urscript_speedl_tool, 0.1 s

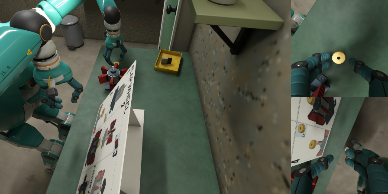R -224 421 324, -1 100 0, -93 -1 -37, 26, tips 0 -22 145, 12 21 146, -12 21 147. L -120 556 707, 1 100 -1, 80 0 61, 41, tips 0 30 145, 12 -28 146, -12 -28 146. Base. Camera 591, 5 77 64, 100 -6 0

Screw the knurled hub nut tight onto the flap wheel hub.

speedl(in_tool([0.000, 0.000, 0.000, 0.00, 0.00, 0.00]), a=5) # right
rq_move(203) # right
set_thumb([0.000, 0.000, 0.000]) # right
set_index([0.000, 0.000, 0.000]) # right
set_middle([0.000, 0.000, 0.000]) # right
speedl(in_tool([0.001, 0.000, 0.057, 0.00, 0.00, 0.00]), a=5) # left
rq_move(174) # left
set_thumb([0.000, 0.014, 0.009]) # left
set_index([0.000, -0.004, 0.010]) # left
set_middle([0.000, -0.004, 0.010]) # left
set_base([0.000, 0.000, 0.00])
